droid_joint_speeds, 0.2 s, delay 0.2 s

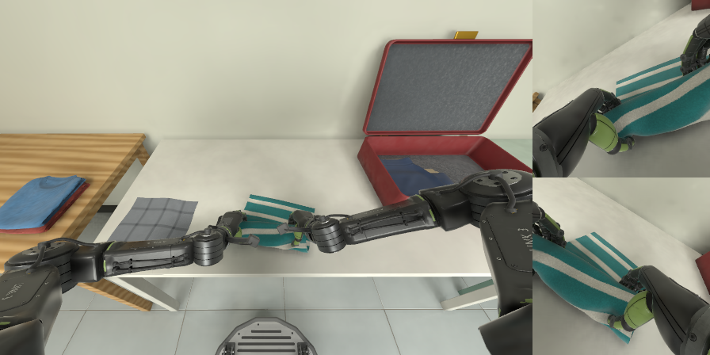R joints 82 37 -123 120 19 -60 118, 414 -90 30, -1 20 -98, 100 -1 -1, 60, tips 15 10 124, 21 85 125, 4 85 125, -13 85 122, -27 84 111. L joints 47 42 -88 120 2 -68 95, 424 81 26, 16 -20 -97, -99 1 -16, 56, tips 15 -11 124, 21 -82 125, 4 -82 125, -12 -82 122, -28 -84 109. Torso joints 414. Base. Head 0 46. Camera 103 0 625, 69 0 -72, 0 -100 0

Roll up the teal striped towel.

[-0.01, 0.01, 0.01, 0.04, -0.07, -0.06, 0.02, 1.00, 0.005, 0.015, 0.002, 0.000, -0.027, -0.006, 0.000, -0.037, 0.000, 0.000, -0.043, 0.000, -0.002, -0.044, 0.000, 0.00, 0.01, 0.00, 0.02, -0.03, -0.01, 0.00, 0.79, 0.012, -0.126, -0.025, 0.000, 0.055, -0.010, 0.000, 0.020, -0.005, 0.000, 0.014, 0.000, 0.000, 0.016, 0.000, 0.000, 0.000, 0.000, 0.00, 0.00, 0.00]
